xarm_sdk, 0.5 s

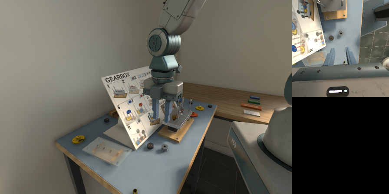R 395 -68 1007, 0 0 -100, -94 34 0, 30. Base. Camera 345 320 1231, 24 -90 -37, -97 -25 -1
arm.set_servo_cartesian([394.9, -67.8, 1007.4, 179.9, 0.0, -110.1])
arm.set_gripper_position(234)
base.move(0.0, 0.0, 0.0)

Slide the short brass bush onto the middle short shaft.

arm.set_servo_cartesian([422.1, 35.0, 945.6, 180.1, 0.2, -110.2])
